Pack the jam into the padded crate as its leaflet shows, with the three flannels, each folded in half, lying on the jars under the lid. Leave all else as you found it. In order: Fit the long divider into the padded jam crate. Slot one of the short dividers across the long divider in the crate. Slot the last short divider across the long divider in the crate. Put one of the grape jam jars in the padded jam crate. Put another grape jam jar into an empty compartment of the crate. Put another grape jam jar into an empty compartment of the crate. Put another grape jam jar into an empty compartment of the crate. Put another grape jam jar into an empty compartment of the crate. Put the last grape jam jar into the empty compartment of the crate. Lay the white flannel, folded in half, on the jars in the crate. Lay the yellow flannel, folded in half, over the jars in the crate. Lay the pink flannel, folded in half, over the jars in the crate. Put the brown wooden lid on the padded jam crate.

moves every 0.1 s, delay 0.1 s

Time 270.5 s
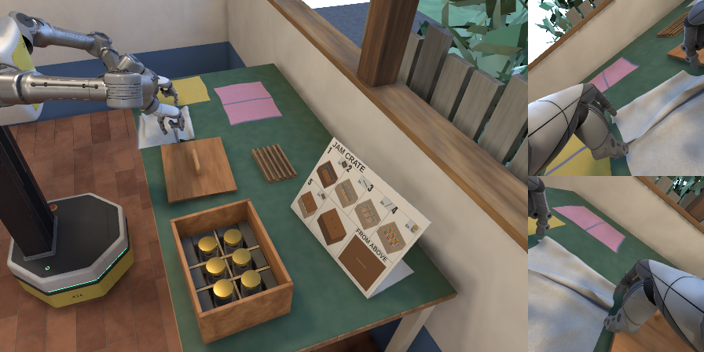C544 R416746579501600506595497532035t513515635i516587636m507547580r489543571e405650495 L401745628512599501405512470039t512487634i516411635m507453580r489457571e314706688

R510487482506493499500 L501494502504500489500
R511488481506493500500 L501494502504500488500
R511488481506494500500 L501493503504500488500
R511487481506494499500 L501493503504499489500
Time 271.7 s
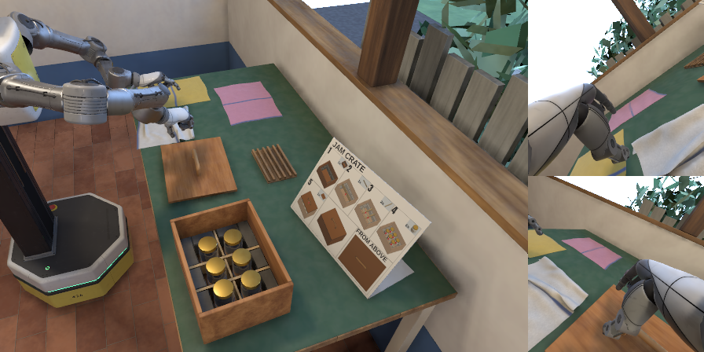C544 R430731558500595530583483553046t512508634i516593636m507547580r489543571e393639459 L405736632557580519424560475046t512492634i516407635m507453580r489457571e305713688

R505493491503497500500 L500496502502500494500
R504495493502498499500 L499497501502500495500
R502496495502499499500 L500498501501500497500
R501498497501499500500 L500499501500500498500
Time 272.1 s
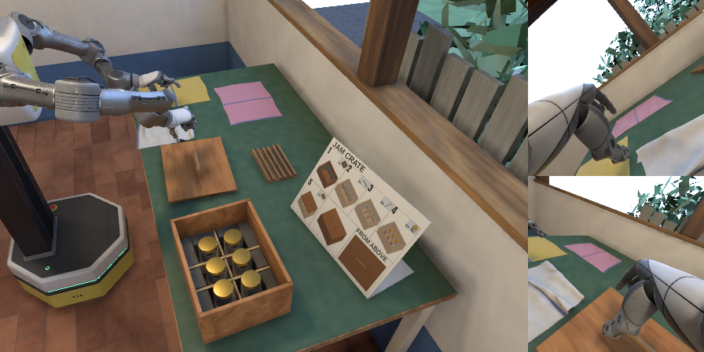C544 R433728554499594535580480556046t512508634i516593636m507547580r489543571e390636456 L406734633563574521429567477046t512492634i516407635m507453580r489457571e304714688

hold
hold
hold
hold
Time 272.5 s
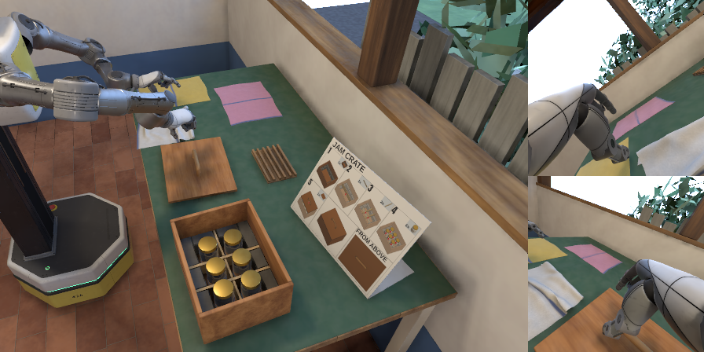C544 R433728554499593535579479557046t512508634i516593636m507547580r489543571e390635456 L406734634565573521430568477046t512492634i516407635m507453580r489457571e303714688

hold
R498499500
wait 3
B497500500
B487501501
L498498499 B473502502
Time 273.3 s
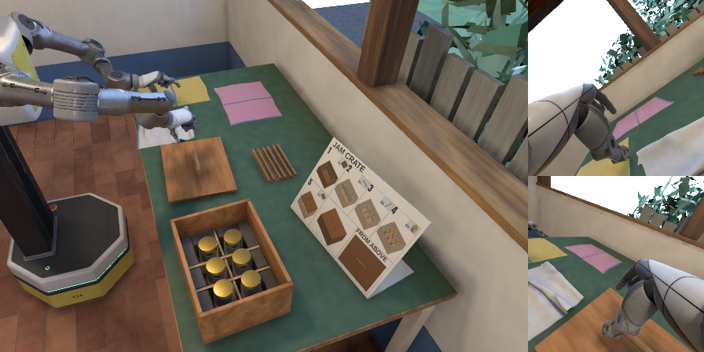C544 R433728554499594535580479557046t512508634i516593636m507547580r489543571e390635456 L406734634565573521430568477046t512492634i516407635m507453580r489457571e303714688

R495497500 B459504503
B449504504
B442505505
B439505505
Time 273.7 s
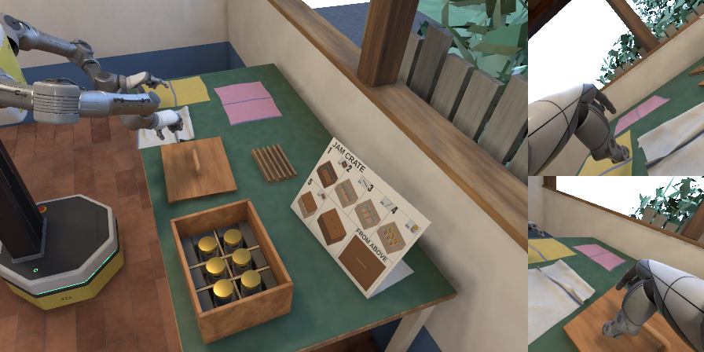C544 R418728551499593535579479558045t512508634i516593636m507547580r489543571e375635452 L390734631564573522431568477046t512492634i516407635m507453580r489457571e286714684

B439505505
B443504505
B451504504
B462503503
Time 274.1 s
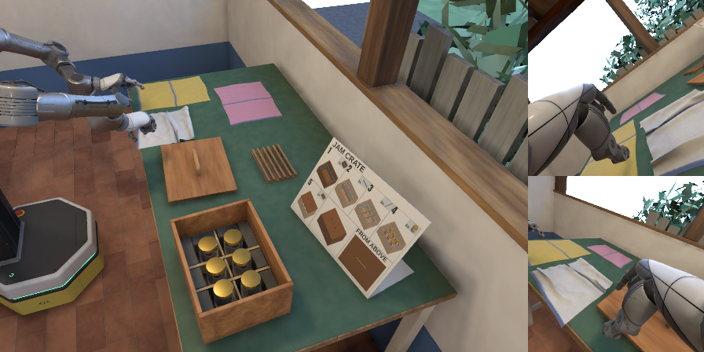C544 R393728547498593535578479559045t512508634i516593636m507547580r489543571e352635449 L364734626564573523431568475046t512492634i516407635m507453580r489457571e260714678

B476502502
hold
hold
hold
